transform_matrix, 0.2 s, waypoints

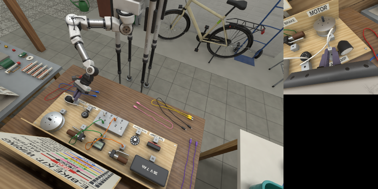R 846 -76 876, 79 -22 -57, -26 -97 2, 11. Base. Camera 1123 470 1658, -54 -16 -83, -40 91 9
matrix: 0.557 -0.257 0.790 0.846 -0.131 -0.966 -0.222 -0.076 0.820 0.020 -0.571 0.876; gripper: 0.011
base: 0.000 0.000 0.000

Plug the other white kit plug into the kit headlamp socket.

matrix: 0.548 -0.265 0.793 0.841 -0.149 -0.964 -0.219 -0.074 0.823 0.002 -0.568 0.870; gripper: 0.000
base: 0.001 0.000 0.000
